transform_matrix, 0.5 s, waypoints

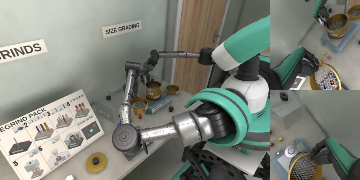R 588 19 150, -29 -6 -96, 91 30 -29, 0, tips 15 39 125, 24 53 125, 7 54 125, -10 43 56, -22 41 51. L 472 223 198, -28 9 -96, -91 29 29, 0, tips 15 -39 124, 24 -52 125, 6 -53 125, -10 -43 56, -22 -42 51. Base. Camera -70 622 712, 66 -49 -56, -63 -78 -5
right matrix: -0.304 0.908 -0.287 0.588 0.952 0.299 -0.062 0.019 0.029 -0.292 -0.956 0.150; gripper: 0.000; thumb: 0.015 0.039 0.125; index: 0.024 0.053 0.125; middle: 0.007 0.054 0.125; ring: -0.010 0.043 0.056; little: -0.022 0.041 0.051
left matrix: -0.299 -0.913 -0.277 0.472 -0.954 0.285 0.089 0.223 -0.003 0.291 -0.957 0.198; gripper: 0.000; thumb: 0.015 -0.039 0.124; index: 0.024 -0.052 0.125; middle: 0.006 -0.053 0.125; ring: -0.010 -0.043 0.056; little: -0.022 -0.042 0.051
base: 0.000 0.000 0.000

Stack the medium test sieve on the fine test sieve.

right matrix: -0.304 0.907 -0.291 0.588 0.952 0.300 -0.060 0.019 0.033 -0.295 -0.955 0.167; gripper: 0.011; thumb: 0.015 0.032 0.124; index: 0.024 0.061 0.125; middle: 0.006 0.062 0.125; ring: -0.010 0.042 0.057; little: -0.022 0.040 0.052
left matrix: -0.303 -0.913 -0.275 0.473 -0.953 0.288 0.092 0.223 -0.005 0.290 -0.957 0.199; thumb: 0.015 -0.054 0.118; index: 0.022 -0.045 0.123; middle: 0.005 -0.047 0.122
